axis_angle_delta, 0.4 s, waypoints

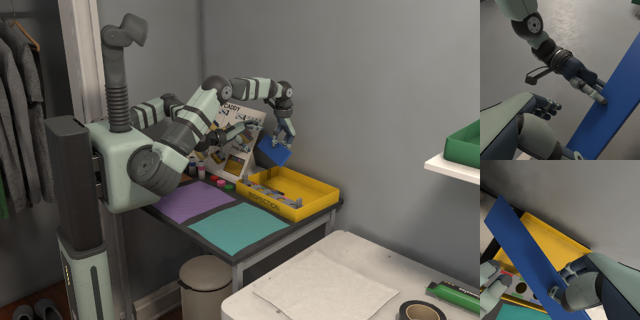R 568 -114 201, -53 14 -84, 80 -24 -55, 0, tips 14 36 103, 17 49 105, 4 48 104, -10 47 102. L 531 -38 215, 83 -17 -53, -51 11 -85, 80, tips 12 7 104, 18 -85 106, 3 -86 105, -11 -86 102. Base. Camera -382 -1270 757, 53 76 -38, 82 -57 0

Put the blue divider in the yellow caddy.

right position: 0.5 -0.6 -0.4; rotation: -0.17 -0.83 0.52 2.8; thumb: -0.1 2.1 -1.1; index: -0.1 -1.9 -0.9; middle: 0.0 -0.6 -0.3; ring: 0.1 -0.3 -0.2
left position: -0.1 0.6 0.4; rotation: -0.08 0.21 0.97 0.2; gripper: 8.0; thumb: 0.0 0.0 0.0; index: 0.0 0.0 -0.1; middle: 0.0 0.0 0.0; ring: 0.0 0.0 0.0
